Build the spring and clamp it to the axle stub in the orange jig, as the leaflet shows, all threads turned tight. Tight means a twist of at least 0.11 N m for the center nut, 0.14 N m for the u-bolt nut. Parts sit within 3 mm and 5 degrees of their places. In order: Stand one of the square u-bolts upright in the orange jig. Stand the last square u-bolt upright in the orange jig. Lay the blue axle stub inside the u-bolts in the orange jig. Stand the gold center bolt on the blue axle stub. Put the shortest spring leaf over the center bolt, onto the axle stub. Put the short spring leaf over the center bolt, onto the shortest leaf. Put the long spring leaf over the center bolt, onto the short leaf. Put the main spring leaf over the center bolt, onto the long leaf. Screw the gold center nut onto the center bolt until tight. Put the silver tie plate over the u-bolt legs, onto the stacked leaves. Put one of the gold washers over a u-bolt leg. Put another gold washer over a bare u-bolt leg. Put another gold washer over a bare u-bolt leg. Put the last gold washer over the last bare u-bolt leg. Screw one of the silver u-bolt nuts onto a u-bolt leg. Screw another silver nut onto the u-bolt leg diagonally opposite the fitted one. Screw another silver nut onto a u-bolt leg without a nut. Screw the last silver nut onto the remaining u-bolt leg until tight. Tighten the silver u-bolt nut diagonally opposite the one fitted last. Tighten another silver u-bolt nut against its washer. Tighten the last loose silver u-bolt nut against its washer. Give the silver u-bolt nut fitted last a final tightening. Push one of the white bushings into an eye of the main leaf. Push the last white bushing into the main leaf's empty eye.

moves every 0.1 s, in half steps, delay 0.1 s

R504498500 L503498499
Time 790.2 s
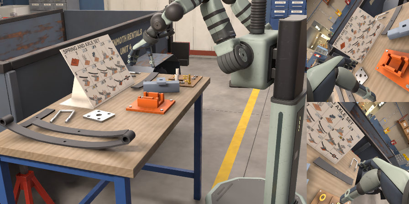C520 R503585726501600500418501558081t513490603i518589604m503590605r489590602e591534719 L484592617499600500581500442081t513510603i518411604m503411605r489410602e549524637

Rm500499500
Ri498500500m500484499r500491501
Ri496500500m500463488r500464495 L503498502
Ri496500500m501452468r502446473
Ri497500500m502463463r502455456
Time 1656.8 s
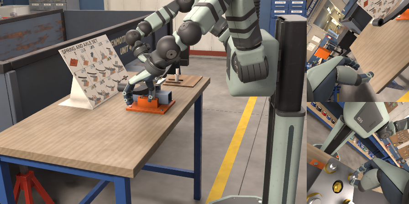C520 R496614632504600497572495431006t512526604i515552604m506537552r491536547e533538678 L485598522499600500594501465040t537478603i517425605m506425607r489426602e558513540

R500498500500520500500t513534481i504474486e508500522
hold
R501498498499504502500
hold
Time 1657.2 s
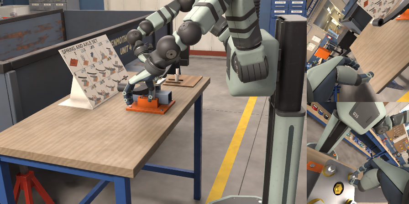C520 R495614632504600497564495424006t514526604i514552605m506537552r491536547e534537681 L485598522499600500594501465040t537478603i517425605m506425607r489426602e558513540

hold
hold
Rt505530484i505477489
R516498505501500498500
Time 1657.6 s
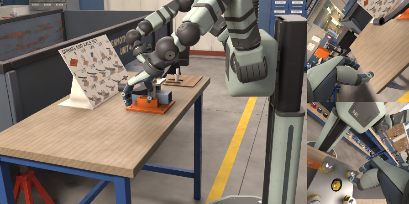C520 R493614631502600496564496423001t521530603i514549603m506537552r491536547e534537681 L484599522499600500594501465040t537478603i517425605m506425607r489426602e558513540

R516498505501512498500
R513498506501546498500
R513498506501566498500t503529484
R515498507499546497500
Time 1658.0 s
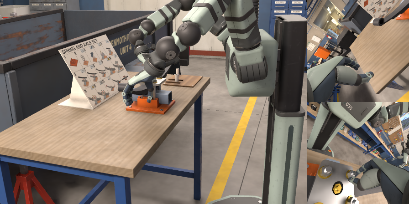C520 R494614631502600497552496415001t518529603i513549604m506537552r491536547e536536684 L485598522499600500594501465040t537478603i517425605m506425607r489426602e558513540

hold
Ri505476487
R512500503501500498500
R512498503t507519492i503484493
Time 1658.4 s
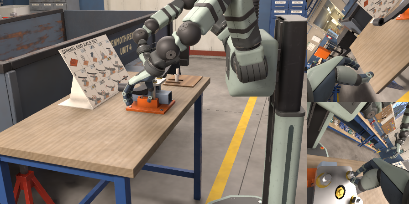C520 R494614631501600496534496406000t513531603i513549604m506537552r491536547e539535689 L485598522499600500594501465040t537478603i517425605m506425607r489426602e558513540

R517494504t501503499i500497499
R523490501t499495502i499508503
R521488501t499495501i499507502
R519490503t500496500i499506501
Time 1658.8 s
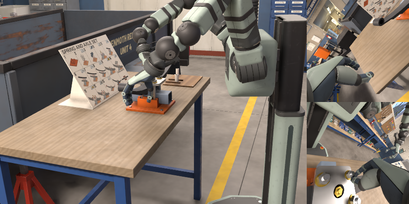C520 R494612631501600496534496406000t513532603i514547603m506537552r491536547e540535689 L485598522499600500594501465040t537478603i517425605m506425607r489426602e558513540

R509496504t501497500
R505498503t502497500i500505501
R506498502501500498500t502491500i500508501m500499504r500499503
R511498502t501489501i499508501r500498505
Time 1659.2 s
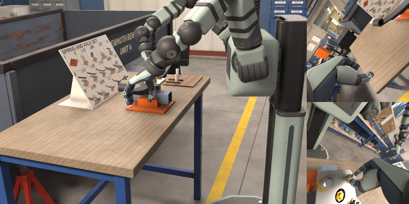C520 R496612632502600497534496406006t513526603i513553604m506537552r491536547e541534689 L485598522499600500594501465040t537478603i517425605m506425607r489426602e558513540

R512496503t500493501m500500505r500498506
Rm500500505r500499505
Rm500500505r500500504
Rm500500502
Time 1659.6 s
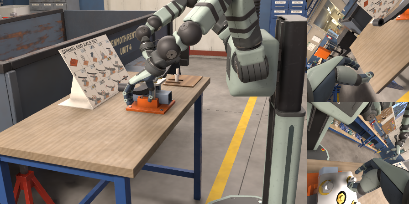C520 R497611632502600497534496406018t513518604i512560605m506536558r491534553e541533690 L485598522499600500594501465040t537478603i517425605m506425607r489426602e558513540

R502500501m500500502
Rm500500502
hold
hold
R497508501t499501500i500499500
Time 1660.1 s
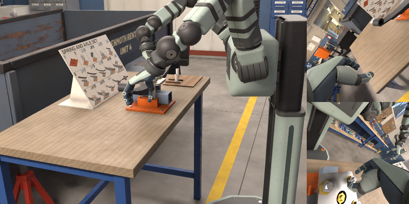C520 R497611632502600497534496406017t513518604i512560605m506536562r491534555e541533690 L485598522499600500594501465040t537478603i517425605m506425607r489426602e558513540

R496516500500498500500t500504500i501496500
R497510501500494500500t499500500i500500501
R500500500500486500500t500503500i501497500
R502494501500458500500t500499500i500501500
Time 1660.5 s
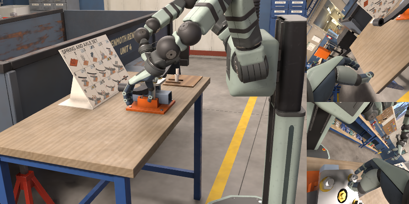C520 R496613632503600497536496407014t513520604i513558605m506536562r491534555e540535689 L485598522499600500594501465040t537478603i517425605m506425607r489426602e558513540

R502494501500430500500
R500498500500416500500
R501504498500420500500
R503506499500444500500
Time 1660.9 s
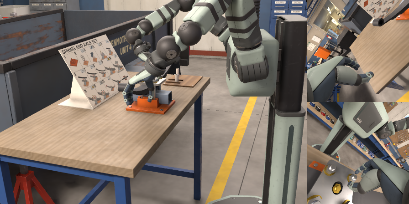C520 R496613632504600498572496430015t513520604i513559605m506536562r491534555e534537679 L485598522499600500594501465040t537478603i517425605m506425607r489426602e558513540

R503502502500472500500
hold
R502500504500498500500
hold
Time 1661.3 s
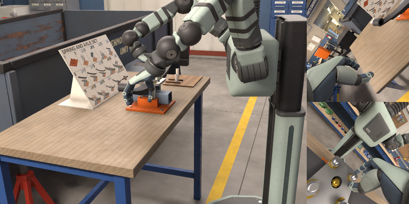C520 R496613632504600499588495452016t513519604i513559605m506536562r491534555e531538672 L485598522499600500594501465040t537478603i517425605m506425607r489426602e558513540

hold
hold
hold
R503498502499504502500t500501500i500499500
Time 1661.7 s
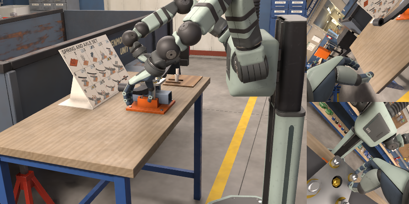C520 R496614632505600499588495452016t513519604i513559605m506536562r491534555e531538671 L485598522499600500594501465040t537478603i517425605m506425607r489426602e558513540

R503500502498506503500t500504500i500496500
R503500502499506502500
Rt500504500i500496500
Rt500503500i500496500
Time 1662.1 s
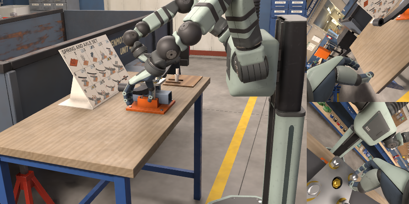C520 R496614632504600498586496449011t513522604i513556605m506536562r491534555e531538672 L485598522499600500594501465040t537478603i517425605m506425607r489426602e558513540

Rt500503500i500496500
Rt500501500i500495500
R503500502500502500500t500504499i500495498
R503500502500506500500t501517494i503483493m500500498r500500498
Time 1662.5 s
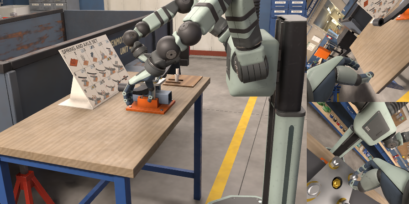C520 R496614632504600498586496449008t513524604i513553606m506536562r491534555e531538672 L485598522499600500594501465040t537478603i517425605m506425607r489426602e558513540

R502500501500514500500t503529488i505473486m500500497
R502498501499532502500t504532484i506470483r500500498
R502498501499546502500m500500497r500500498
R502498501500534500500t505531485m500500497r500500498
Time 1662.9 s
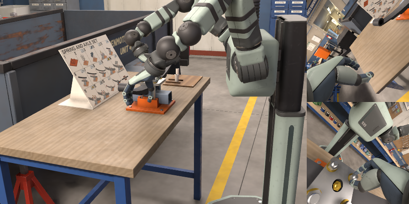C520 R496614632503600498576496435005t511526604i514551605m506536559r491534553e533537676 L485598522499600500594501465040t537478603i517425605m506425607r489426602e558513540

R503498499500514500500t507531485r500500498
R501498498m500500497r500500498
hold
Rt510531485i505471484m500500497r500500498
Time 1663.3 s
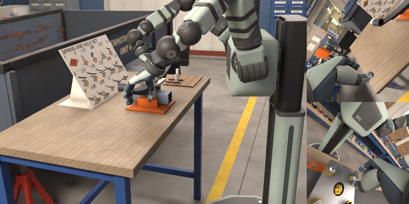C520 R496614632503600498569496428005t509526604i514551605m506537556r491534551e534536679 L485598522499600500594501465040t537478603i517425605m506425607r489426602e558513540

hold
Rt510531484m500501498r500501498
R503498499500504500500
R501498498500518500500
R501498498500524500500t510532484r500501499
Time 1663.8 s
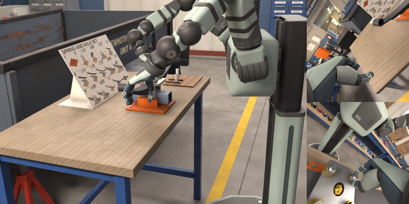C520 R496614632503600498567496426005t510526604i514550605m506537553r491535548e534536679 L485598522499600500594501465040t537478603i517425605m506425607r489426602e558513540

R500498500499516502500
hold
hold
R498498499500506500500t513532484r500501499
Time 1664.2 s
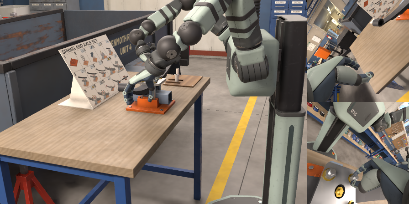C520 R496614632503600497560496420005t508526603i514550605m506538553r491536548e536536682 L485598522499600500594501465040t537478603i517425605m506425607r489426602e558513540

R498498499500510500500e500506514
hold
R498498499
Rt514532484i505472485
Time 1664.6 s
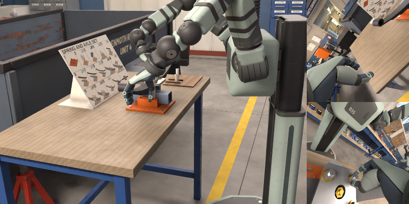C520 R496614632503600497557496418005t509526603i514550605m506538553r491537547e536536684 L485598522499600500594501465040t537478603i517425605m506425607r489426602e558513540

hold
R498498499499502502500
R498498499499506502500
R497498498500510500500
R498498499500508500500
Rt513533483
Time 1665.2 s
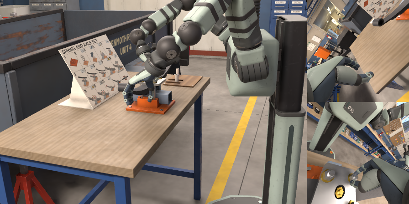C520 R496614632503600497554496416006t510526604i514551605m506537553r491537547e536536684 L485598522499600500594501465040t537478603i517425605m506425607r489426602e558513540

hold
hold
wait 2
R498498499500508500500t514533483
R497498498500512500500
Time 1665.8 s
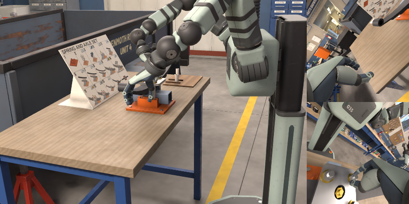C520 R496614632503600497554496416006t511526604i514551605m506537553r491537547e536536685 L485598522499600500594501465040t537478603i517425605m506425607r489426602e558513540

hold
hold
Ri506475487
Rt505529484
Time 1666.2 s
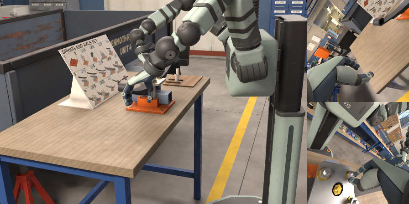C520 R493614631502600497549496413001t518528603i514547604m506537553r491537547e536536685 L484599522499600500594501465040t537478603i517425605m506425607r489426602e558513540

hold
Rt504524489i504480490
R514494504t502510497i501492497
R514490504t501500500i500500499
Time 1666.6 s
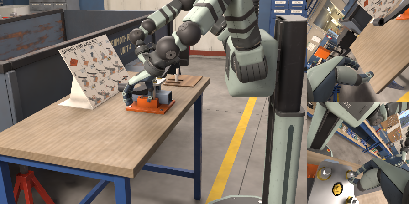C520 R494614631501600496549496413002t517528603i513548604m506537553r491537547e537536685 L485598522499600500594501465040t537478603i517425605m506425607r489426602e558513540

R514488504t501499500i500500499
R514486504i500500499
R511490505t502501499
R507496504t502499499i500503500
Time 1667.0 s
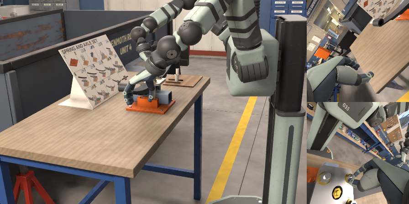C520 R496611632502600497549496413005t518526604i513549604m506537553r491537547e538535686 L486598522499600500594501465040t537478603i517425605m506425607r489426602e558513540

R507498504t499494500i499507501m500500502r500499502
R511498505t497493501i499509502m500498503r500498505
R511498505t495494501i499508501m500499506r500498505
R509498504i500505501r500498506
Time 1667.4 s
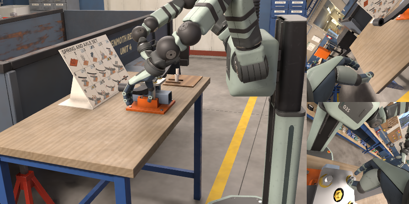C520 R497611632502600497549496413013t517521604i513556605m506536555r491535550e539535687 L485598522499600500594501465040t537478603i517425605m506425607r489426602e558513540

Rm500500505
R503500502m499500504r500499503
Rt499499500
Rr500500501
